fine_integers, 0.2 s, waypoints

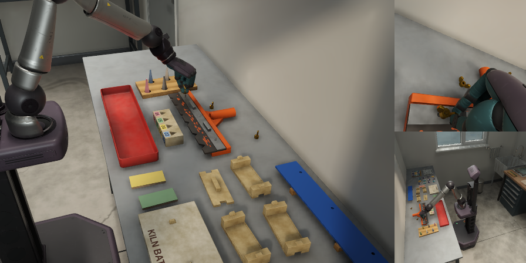R 599 61 915, 0 0 -100, 90 -44 0, 0, tips 15 38 124, 17 51 126, 6 44 64, -10 41 57, -22 41 51. Base. Camera 201 -1131 1578, 29 77 -56, 94 -34 1
59925,6068,91461,26677,16590,62,0,1485,3784,12423,1658,5145,12561,618,4371,6355,-993,4122,5682,-2171,4103,5146,0,0,0

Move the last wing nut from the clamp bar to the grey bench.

62052,5957,91998,27437,15288,45,19,1601,4963,12028,1841,4012,12100,618,4473,6283,-992,4221,5598,-2166,4189,5065,0,-1,0
